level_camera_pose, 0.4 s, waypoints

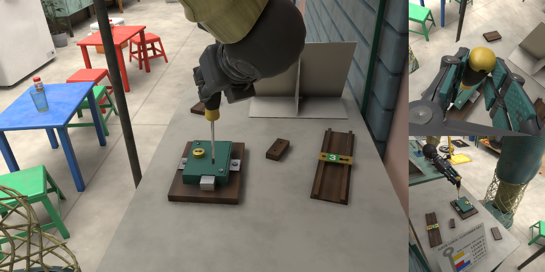R -1 237 562, -24 55 80, 95 -4 31, 32. Camera 1276, -4 52 85, 100 8 0
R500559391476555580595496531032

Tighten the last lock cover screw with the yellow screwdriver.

R499560392440554559568496573020
